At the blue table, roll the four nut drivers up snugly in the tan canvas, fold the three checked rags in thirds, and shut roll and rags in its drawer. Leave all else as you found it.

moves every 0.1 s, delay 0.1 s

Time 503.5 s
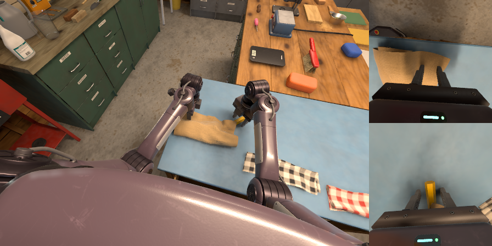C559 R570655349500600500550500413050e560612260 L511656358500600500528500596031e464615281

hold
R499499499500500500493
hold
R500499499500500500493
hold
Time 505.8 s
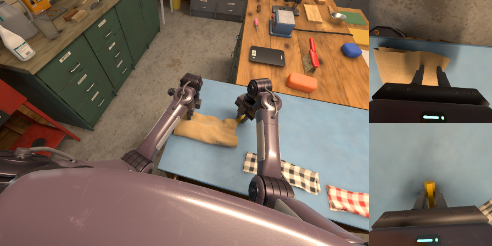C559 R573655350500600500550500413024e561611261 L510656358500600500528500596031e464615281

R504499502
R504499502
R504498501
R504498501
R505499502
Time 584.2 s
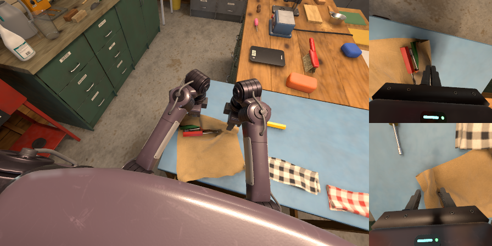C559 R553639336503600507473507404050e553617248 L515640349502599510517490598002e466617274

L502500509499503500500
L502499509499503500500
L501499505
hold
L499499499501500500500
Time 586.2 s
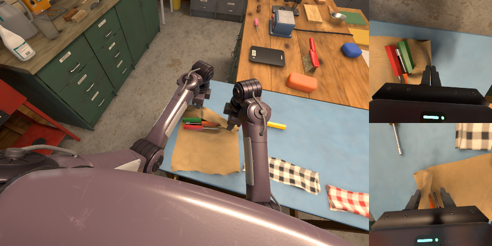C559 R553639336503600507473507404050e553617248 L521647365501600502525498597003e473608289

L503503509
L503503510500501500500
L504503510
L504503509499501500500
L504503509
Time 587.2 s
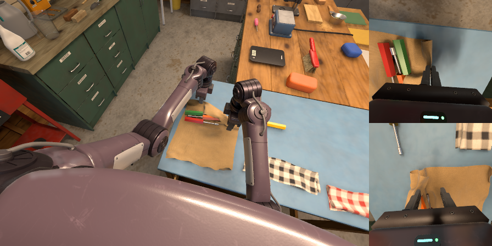C559 R553639336503600507473507404050e553617248 L525652376501600499527500596003e477599299

hold
hold
R497506498503500500483
R495513497506500499466
R494515497507500498500
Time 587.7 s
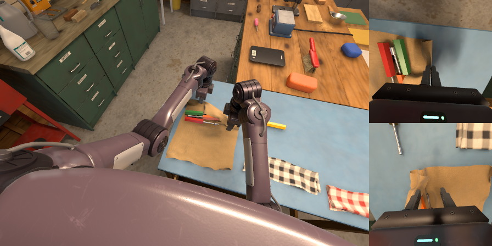C559 R553640336503600509473509404050e554617246 L526652376501600500527500596003e477599299

R494514497507501498460
R495514498506500499460
R496515499507500499460
R497513501507500498500
R499510502507500498460
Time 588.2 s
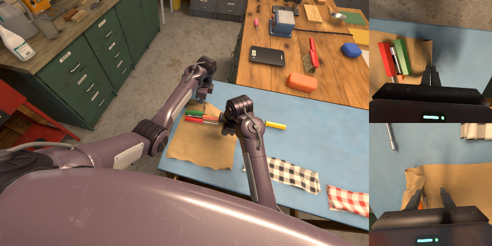C559 R550649335506597521473522406044e560620237 L526652376501600500527500596003e477599299

R500508504507500498471
R500508504507500498500
R500507505506500499500
R501505506505500499500
R502502508
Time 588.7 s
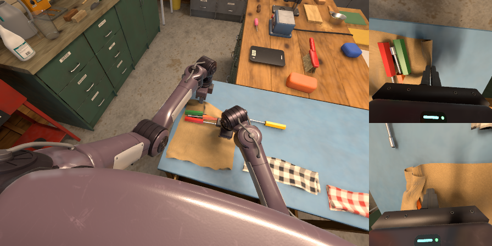C559 R550654338509594534474535410000e570620234 L525652376501600500527500596003e477599299

R502500508
R502499509
R502499509
R502499508
R502499508
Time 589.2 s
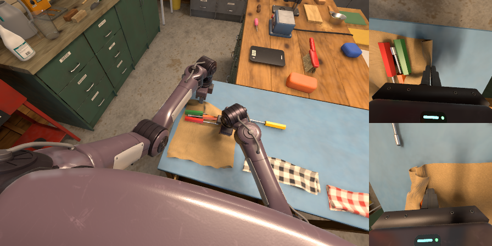C559 R551655343510593536474537411000e570619237 L526652376501600500527500596003e477599299

R502499508
R502498509
R503498510
R503499510
R503499510
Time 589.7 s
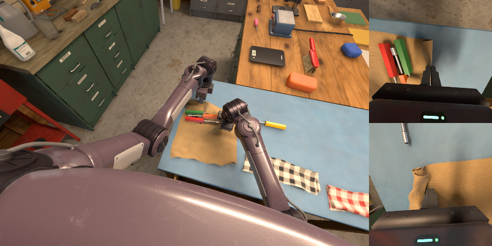C559 R553654348510593536474537411000e569618242 L526652376501600500527500596002e477599299

R503498510
R503499510
R503499510
R503499510
R503499510
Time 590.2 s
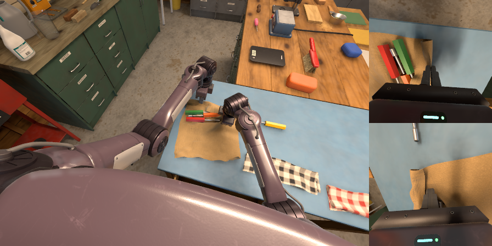C559 R554654354510593535474537411000e568617247 L525652376501600500527500596002e477599299

R503498511
R502499510
R502499510
R503499510
R504498510
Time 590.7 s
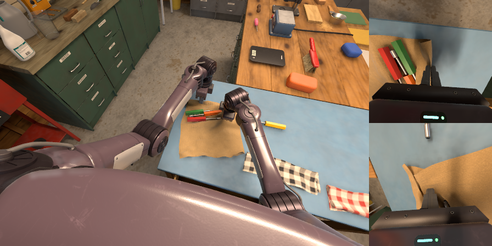C559 R556654360510593535474537411000e568614253 L525652376501600500527500596002e477599299

R503499510
R503499510
R503499509
R501499506
R500499501
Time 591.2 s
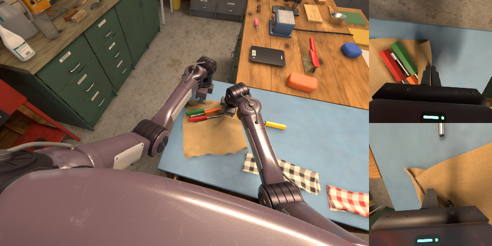C559 R558654366510593535474537411000e568612258 L525652376501600500527500596002e477599299

hold
L499499498
hold
hold
R499495496499500500500
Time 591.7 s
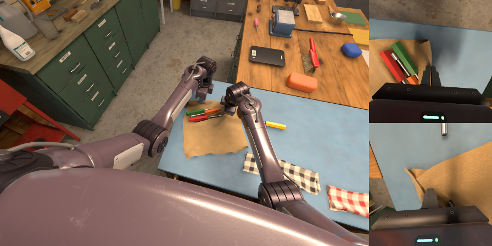C559 R558654367510593536474537411000e568612258 L525652376501600500527500596002e477599299

R499490494497500501500
R500488494496499501500
R500487494495498501518
R502485497494496501500
R505484500493494501534
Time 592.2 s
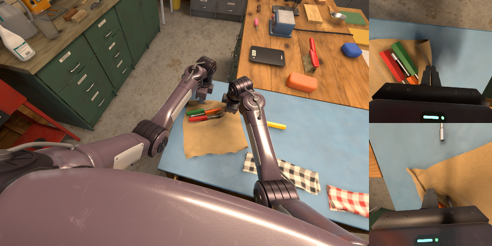C559 R558648364508595529475530408000e565611259 L525652376501600500527500596002e477599299

R506483501493493501500
R506483500493493501540
R506483500493493501537
R505484500493494501500
R502489500496496501500
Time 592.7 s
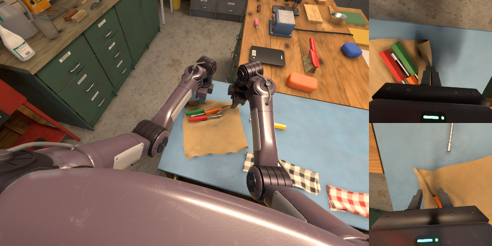C559 R562639365502599517488517402049e560606268 L525652376501600500527500596002e477599299

R501496499
hold
hold
hold
R505505498498500500500
R511510497495499500497
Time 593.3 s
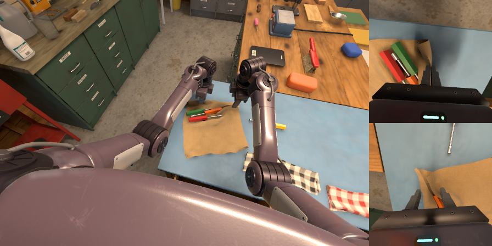C559 R562638365501599514490514402050e559604270 L525652376501600500527500596002e477599299

R513511496495499500500
R513511496495499500500
R512512496495499500500
R512511496495498500500
R510511496496499500500
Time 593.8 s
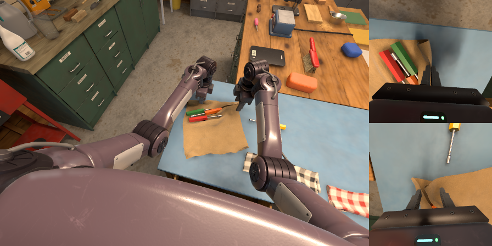C559 R569644364501600505491505400047e562602273 L525652376501600500527500596002e477599299

R507511497497500500500
R503510498
R501509498
R500509498
R500509499
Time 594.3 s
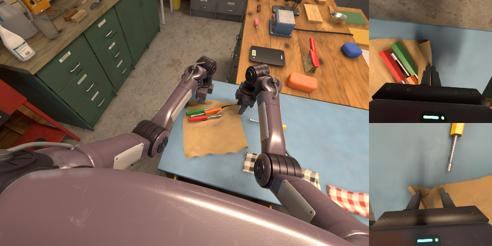C559 R572651363501600500492500400047e564601274 L525652376501600500527500596002e477599299

R499508499
R499507499
R499505498
hold
R500499499500499500497
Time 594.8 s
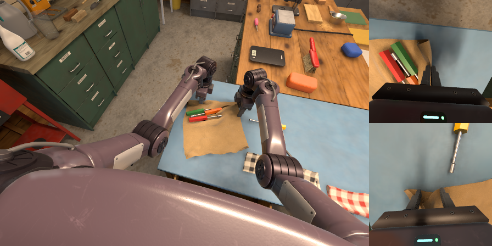C559 R572656363501600500492500400047e565601274 L525652376501600500527500596002e477599299

R500498499
hold
R499499498500500500509
hold
hold
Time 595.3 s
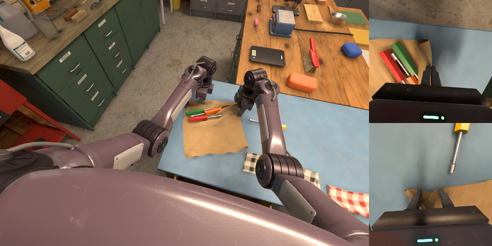C559 R573656363501600500493500400044e565601274 L525652376501600500527500596002e477599299

hold
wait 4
R499498498
hold
hold
hold
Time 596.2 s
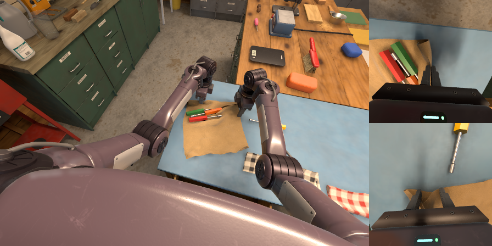C559 R572655363501600499493500400046e565601274 L525652376501600500527500596002e477599299

R499500499
R499501499
R500502499
R500502498
R499502498
R499504498
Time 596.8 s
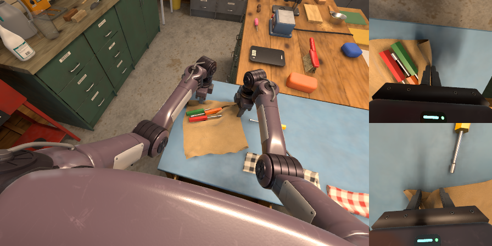C559 R572656363501600500493500400046e565601274 L525652376501600500527500596002e477599299

R500504498500500500506
hold
R499503498
hold
hold
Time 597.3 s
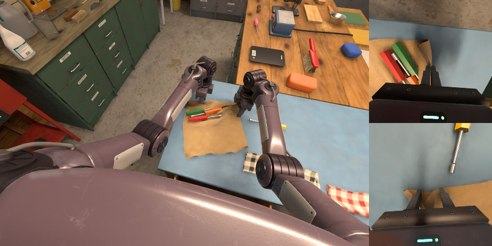C559 R573656364501600500493500400047e566601274 L525652376501600500527500596002e477599299

R500501498
R500501497500500500506
hold
R499502496500500500507
R499502494
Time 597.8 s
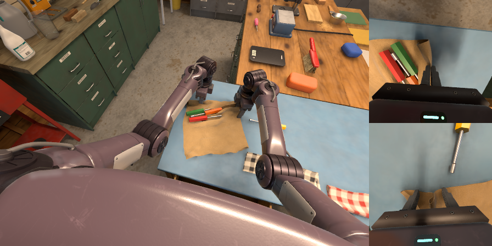C559 R572656363500600500493500400058e565601274 L525652376501600500527500596002e477599299

R499503494500500500506
R499503494
R499503494499500500506
R499503494
R499504493500500500507
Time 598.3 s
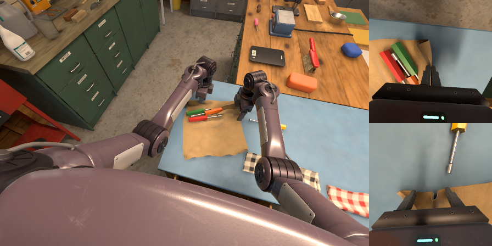C559 R572656362500600500493500400077e565602272 L525652376501600500527500596002e477599299

R499504493
R500504493500500500506
R500504493
R499504493499501500507
R499504494
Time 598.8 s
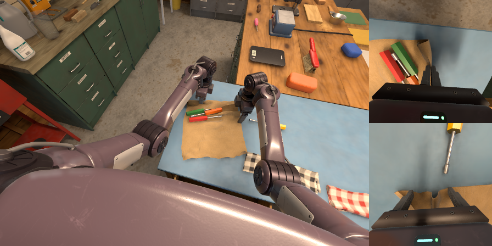C559 R572656360500600500493500400089e564604270 L525652376501600500527500596002e477599299

R499503494500500500506
R499503493
R499503494500500500506
R500503494
R500503493
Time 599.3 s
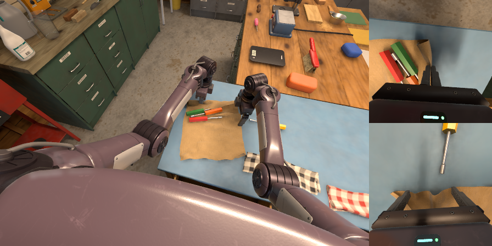C559 R572656358500600500493500400108e564605269 L525652376501600500527500596002e477599299

R499503493
R499503494
R499503495
hold
hold
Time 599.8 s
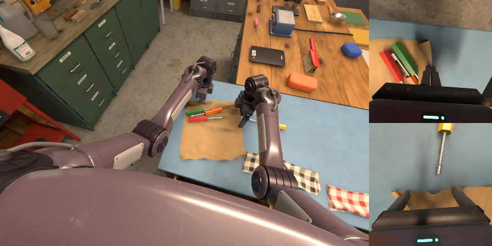C559 R572656356500600500493500400108e563607267 L525652376501600500527500596002e477599299

hold
R499494497
R499486496501500500497
R499480495503500500500
R497480492503500500480
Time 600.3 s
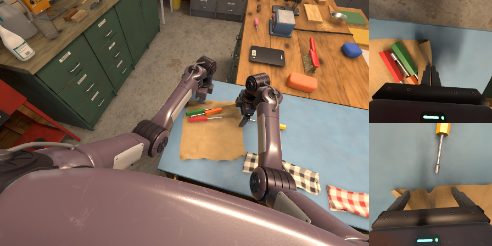C559 R572652355500600501493501400108e562607266 L525652376501600500527500596002e477599299

R491485482503500500500 L499499498500501500500
R485490473504501500468
R484494469504501499500 L499499499500500500500
R483496469503501499478e491514470
R483497469503501500500e492512469 L500499499
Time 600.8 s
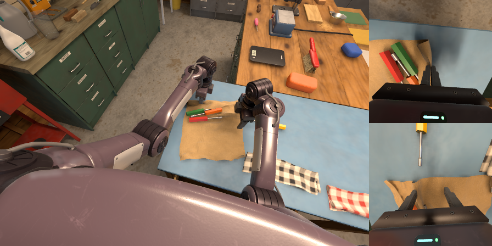C559 R566646343501600509492509401064e555614255 L525652376500600500528500596002e477599299

R483497468503501500480
R484499469502501500500
R485501469501501500488
R485502470499501500500
R486504471497501500489
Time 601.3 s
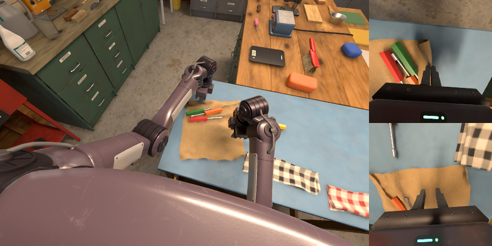C559 R557646326502599513490513401026e550620236 L525652376500600500528500596002e477599299

R487505472497502501500
R487505472497502501492
R486506471497501500500
R486506472496501500495
R490508479496501501500
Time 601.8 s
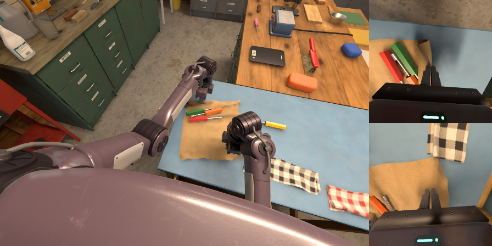C559 R550648312501600508487508401005e548621223 L525652376500600500528500596002e477599300

R494510486497500501500
R497511492497500500500
R498510497497500500500
R499509500498500501500
R500508500498500501500
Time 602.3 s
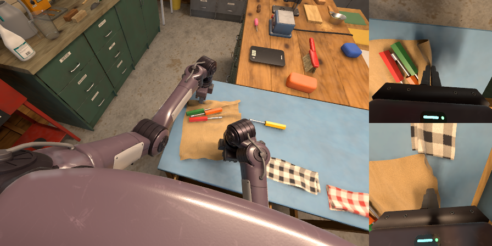C559 R546654306500600501486501401000e547621218 L525652376500600500528500596002e477599300

R500505499
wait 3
R500501499
hold
R500502498
hold
hold
R499502498
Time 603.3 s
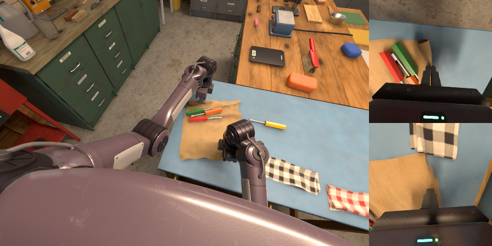C559 R546656306500600500486500401000e547621219 L526652376500600500528500596002e477599300

R497501495500501500500
R494501491500502500500
R493502489500502500500
R493502489500502500500
R493501489500503500500
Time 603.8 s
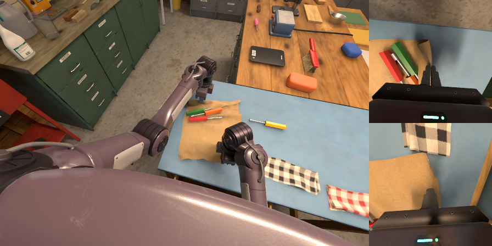C559 R544656303500600500484500401000e548620216 L525652376500600500528500596002e477599300

R493501490500503500500
R493501490500502500500
R493502490500502500500
R492501489500503500500
R492501489
